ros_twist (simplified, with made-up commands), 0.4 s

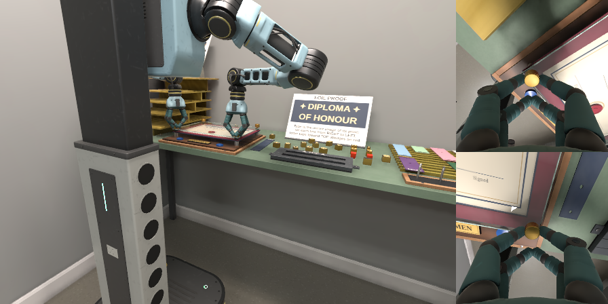R 333 -146 870, -8 -1 -100, 21 -98 0, 16, tips 19 -16 131, 19 17 131, -19 7 127, -19 -5 127. L 339 164 870, -5 -7 -100, 81 -59 0, 16, tips 18 16 130, 19 -16 131, -19 -5 127, -19 5 127. Base. Camera -515 -559 1074, 85 45 -29, 47 -88 2

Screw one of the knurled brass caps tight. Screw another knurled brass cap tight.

right_twist: {linear: {x: 0.016, y: 0.034, z: 0.001}, angular: {x: 0.00, y: 0.00, z: -2.16}}
right_gripper: {position: 0.002}
right_thumb: {thumb_x: 0.000, thumb_y: -0.010, thumb_z: 0.003}
right_index: {index_x: 0.000, index_y: 0.011, index_z: 0.006}
right_middle: {middle_x: 0.000, middle_y: 0.013, middle_z: 0.006}
right_ring: {ring_x: 0.000, ring_y: -0.013, ring_z: 0.006}
left_twist: {linear: {x: -0.010, y: 0.035, z: 0.001}, angular: {x: -0.01, y: 0.00, z: -2.10}}
left_gripper: {position: 0.001}
left_thumb: {thumb_x: 0.000, thumb_y: 0.005, thumb_z: 0.003}
left_index: {index_x: 0.000, index_y: -0.008, index_z: 0.006}
left_middle: {middle_x: 0.000, middle_y: -0.007, middle_z: 0.005}
left_ring: {ring_x: 0.000, ring_y: 0.009, ring_z: 0.006}
cmd_vel: {linear: {x: 0.000, y: 0.000}, angular: {z: 0.000}}
